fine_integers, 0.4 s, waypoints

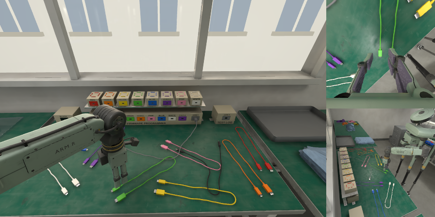R 520 260 72, -5 4 -100, -63 -78 0, 40. Base. Camera 243 22 568, 82 21 -54, 25 -97 0
51990,25970,7196,-29372,10405,1041,3992,0,0,0

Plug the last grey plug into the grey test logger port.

51697,26349,1892,-29325,10525,1050,2293,-1,3,2
